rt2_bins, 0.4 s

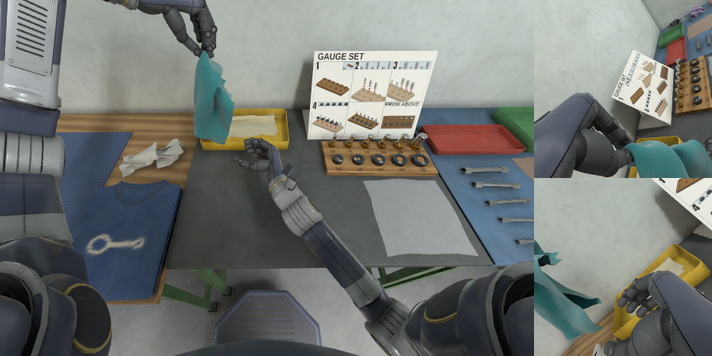R 490 65 168, 42 91 -7, 91 -42 0, 46, tips 15 17 124, 21 77 125, 4 78 125, -13 79 121, -27 80 109. L 568 124 386, 15 -26 -95, -48 83 -30, 0, tips 12 -35 125, 17 -48 125, 5 -49 126, -12 -47 122, -28 -49 110. Base. Head 0 54. Camera 106 1 582, 58 0 -81, 0 -100 0

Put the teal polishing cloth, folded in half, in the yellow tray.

0 135 144 136 127 128 136 131 128 128 128 128 128 128 128 128 128 128 128 128 128 128 128 128 128 128 128 128 128 255 128 128 128 128 128 128 128 128 128 128 128 128 128 128 128 128 128 128 128 128
